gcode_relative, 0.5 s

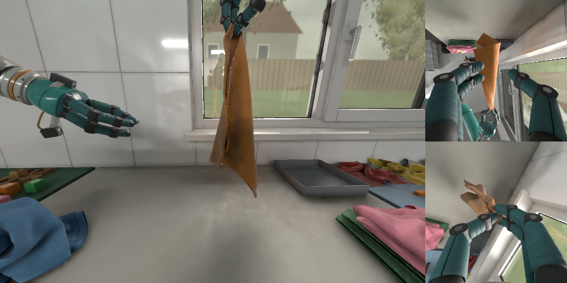R 541 -46 1227, 28 28 -92, 76 53 39, 0, tips 0 -4 141, 12 5 144, -12 7 145. L 513 188 1038, 28 -86 -43, 96 25 13, 40, tips 0 29 146, 12 -28 147, -12 -28 147. Base. Head 0 15. Camera 201 0 1080, 97 0 -26, 0 -100 0

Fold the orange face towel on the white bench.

T1 G91 G1 X-2.2 Y4.0 Z3.2 A4.3 B5.1 C-17.3 S0.0
T2 G91 G1 X-2.7 Y-4.5 Z-10.6 A-5.5 B2.8 C3.2 S40.0
